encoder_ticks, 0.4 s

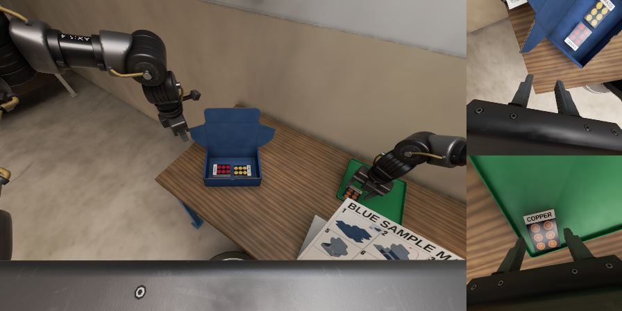R joints 86 64 -125 94 -51 -5 -17, 421 -513 46, 0 0 -100, -70 -72 0, 67. L joints 107 24 -112 104 -70 1 -75, 552 181 255, 17 0 -98, -89 -43 -16, 39. Torso joints 844. Base. Head 0 54. Camera 123 0 711, 59 0 -81, 0 -100 0
3027,2779,622,3123,1465,1996,1860,67,3260,2322,779,3236,1246,2062,1195,39,844,0,0,2048,2047,2664

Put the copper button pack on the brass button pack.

2942,2766,680,3081,1485,1982,1839,67,3258,2322,778,3235,1248,2060,1195,39,846,0,0,2048,2046,2663
